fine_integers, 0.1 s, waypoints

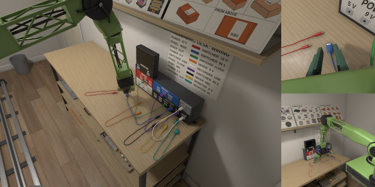R 927 194 862, 29 50 -82, 87 -50 0, 31. Base. Camera 483 -692 1676, 41 65 -65, 85 -53 1
92741,19407,86228,-23699,-13707,-7481,3071,0,0,0

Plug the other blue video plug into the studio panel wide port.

92962,19577,84448,-23700,-13665,-7501,3071,2,-45,-3
